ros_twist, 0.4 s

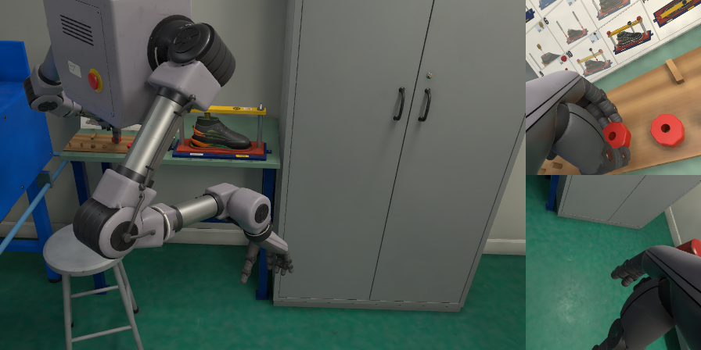R 143 -299 883, -28 -9 -96, 96 6 -29, 96, tips 15 -12 123, 26 105 124, 5 106 125, -16 106 122, -40 102 103. L 314 663 834, 0 0 -100, -52 -86 0, 28, tips 15 -26 124, 22 -68 125, 5 -70 125, -12 -43 55, -28 -40 51. Base. Camera -503 -903 1691, 63 59 -51, 70 -71 4

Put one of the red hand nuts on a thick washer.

right_twist: {linear: {x: 0.000, y: 0.000, z: 0.000}, angular: {x: 0.00, y: 0.00, z: 0.00}}
right_gripper: {position: 0.096}
right_thumb: {thumb_x: 0.000, thumb_y: 0.000, thumb_z: 0.000}
right_index: {index_x: 0.000, index_y: 0.000, index_z: 0.000}
right_middle: {middle_x: 0.000, middle_y: 0.000, middle_z: 0.000}
right_ring: {ring_x: 0.000, ring_y: 0.000, ring_z: 0.000}
right_little: {little_x: 0.000, little_y: 0.000, little_z: 0.000}
left_twist: {linear: {x: 0.131, y: -0.051, z: 0.145}, angular: {x: 0.08, y: 0.03, z: 0.23}}
left_gripper: {position: 0.013}
left_thumb: {thumb_x: 0.000, thumb_y: -0.003, thumb_z: -0.003}
left_index: {index_x: 0.000, index_y: 0.000, index_z: 0.000}
left_middle: {middle_x: 0.000, middle_y: 0.002, middle_z: -0.001}
left_ring: {ring_x: 0.000, ring_y: 0.000, ring_z: 0.000}
left_little: {little_x: 0.000, little_y: 0.000, little_z: 0.000}
cmd_vel: {linear: {x: 0.000, y: 0.000}, angular: {z: 0.000}}
